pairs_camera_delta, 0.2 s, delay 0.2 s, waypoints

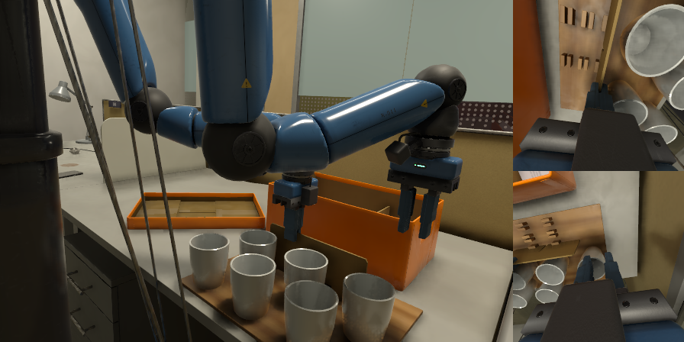R 265 94 545, -5 98 21, 73 18 -66, 22. L 78 137 710, -5 98 21, -69 12 -71, 3. Base. Camera 387, 5 -98 -21

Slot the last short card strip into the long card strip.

R: position x=+0 y=-1 z=+1 rotation rx=+0.4 ry=-0.3 rz=-0.6 | L: position x=+1 y=-21 z=-4 rotation rx=+0.0 ry=-0.4 rz=-0.4 grip=-2 | base forward=-1 left=+0 turn_left=+0.0
